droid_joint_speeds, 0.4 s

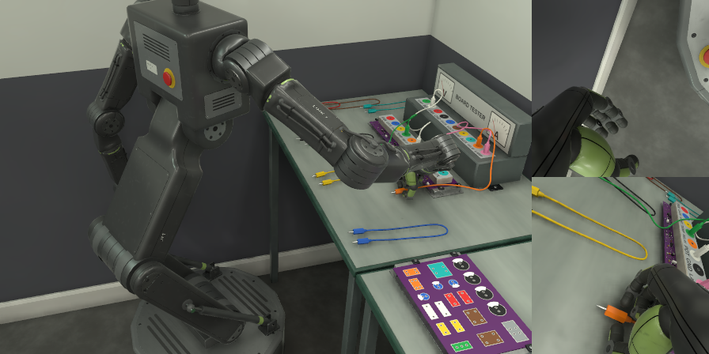R joints 17 65 -29 79 105 -64 -66, 404 -406 800, -11 6 -99, 54 84 -1, 12, tips 18 28 106, 18 66 108, 7 44 75, -10 40 66, -21 39 60. L joints -33 11 -1 44 9 -29 37, -161 303 439, -69 -32 -65, -40 -59 71, 36, tips 15 -21 124, 21 -72 126, 4 -73 125, -12 -73 122, -27 -75 109. Torso joints 446. Base. Camera -649 -1121 1668, 52 65 -55, 77 -63 -1

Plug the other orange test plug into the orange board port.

[0.00, -0.01, 0.00, -0.01, 0.00, 0.00, -0.01, 0.95, 0.000, 0.013, 0.000, 0.000, -0.012, -0.001, 0.000, 0.000, 0.000, 0.000, 0.000, 0.000, 0.000, 0.000, 0.000, 0.00, 0.00, 0.00, 0.00, 0.00, 0.00, 0.00, 0.62, 0.000, 0.000, 0.000, 0.000, 0.000, 0.000, 0.000, 0.000, 0.000, 0.000, 0.000, 0.000, 0.000, 0.000, 0.000, 0.000, 0.000, 0.000, 0.000]
